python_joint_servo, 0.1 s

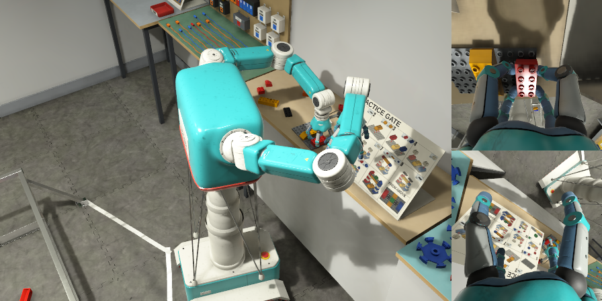R joints 94 78 -59 113 -65 105 141, 382 -292 316, -1 0 -100, -15 99 0, 126, tips 0 -73 123, 72 0 123, 0 72 123, -72 0 123. L joints 81 28 -82 89 -97 79 44, 442 48 27, 0 0 -100, 83 -56 0, 41, tips 0 26 122, 28 0 122, 0 -28 122, -27 0 122. Torso joints 410. Base. Camera -237 -1363 1375, 14 73 -67, 97 -24 -5
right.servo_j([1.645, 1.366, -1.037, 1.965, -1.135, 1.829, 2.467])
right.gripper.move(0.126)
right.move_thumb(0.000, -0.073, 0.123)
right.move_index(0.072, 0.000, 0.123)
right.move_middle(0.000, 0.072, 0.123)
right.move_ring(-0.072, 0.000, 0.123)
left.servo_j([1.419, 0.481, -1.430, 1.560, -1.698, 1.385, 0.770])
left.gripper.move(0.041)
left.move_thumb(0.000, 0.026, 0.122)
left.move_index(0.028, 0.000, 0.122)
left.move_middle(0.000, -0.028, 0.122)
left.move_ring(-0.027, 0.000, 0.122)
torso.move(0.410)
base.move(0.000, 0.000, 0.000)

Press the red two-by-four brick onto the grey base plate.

right.servo_j([1.644, 1.362, -1.039, 1.957, -1.138, 1.831, 2.462])
left.servo_j([1.397, 0.465, -1.447, 1.536, -1.716, 1.363, 0.761])
left.gripper.move(0.026)
left.move_thumb(0.000, 0.005, 0.111)
left.move_index(-0.004, 0.000, 0.105)
left.move_middle(0.000, 0.004, 0.105)
left.move_ring(0.005, 0.000, 0.104)
